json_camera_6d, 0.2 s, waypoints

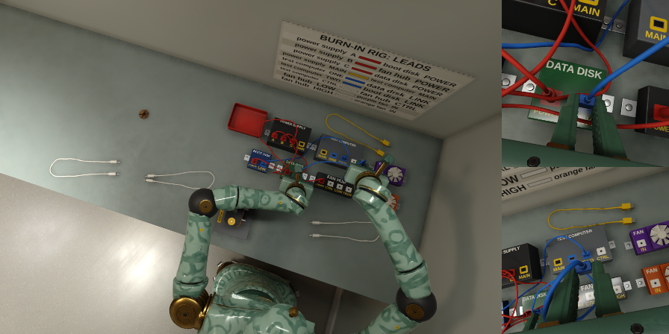R 345 -4 1017, 19 -37 91, 94 34 -6, 16. L 175 35 1238, 16 -38 91, 95 31 -4, 16. Base. Camera 1272, 1 -19 -98
{"right": {"position": [0.345, -0.004, 1.017], "rotation": [0.290, -0.864, -0.411, 0.938, 0.343, -0.058], "gripper": 0.016}, "left": {"position": [0.175, 0.035, 1.238], "rotation": [0.267, -0.870, -0.414, 0.950, 0.311, -0.041], "gripper": 0.016}, "base": [0.000, 0.000, 0.000]}

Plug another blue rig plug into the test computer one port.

{"right": {"position": [0.346, -0.006, 1.019], "rotation": [0.291, -0.865, -0.409, 0.938, 0.343, -0.058], "gripper": 0.000}, "left": {"position": [0.174, 0.035, 1.239], "rotation": [0.277, -0.880, -0.386, 0.949, 0.313, -0.032], "gripper": 0.031}, "base": [0.000, 0.000, 0.000]}
